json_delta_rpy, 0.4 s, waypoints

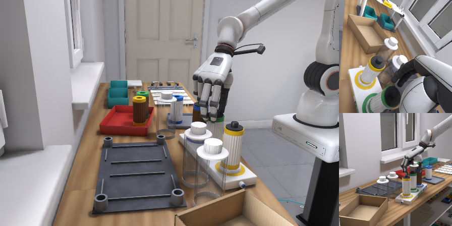R 530 2 180, 0 1 -100, 81 59 0, 73, tips 21 19 177, 34 113 178, 9 114 178, -14 58 87, -31 57 78. Base. Camera 1004 760 484, -35 -87 -33, -93 37 3

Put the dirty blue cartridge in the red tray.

{"arm": {"position": {"x": -0.5, "y": -33.6, "z": 52.6}, "rotation": {"roll": 0.0, "pitch": 0.1, "yaw": 0.0}, "thumb": {"thumb_x": 0.2, "thumb_y": 0.1, "thumb_z": 0.0}, "index": {"index_x": -0.7, "index_y": 0.7, "index_z": 0.0}, "middle": {"middle_x": -0.1, "middle_y": 0.3, "middle_z": -0.1}, "ring": {"ring_x": 0.0, "ring_y": -1.0, "ring_z": 7.0}, "little": {"little_x": 1.2, "little_y": -1.5, "little_z": 5.5}}, "base": {"forward": 0.0, "left": -0.1, "turn_left": 0.0}}
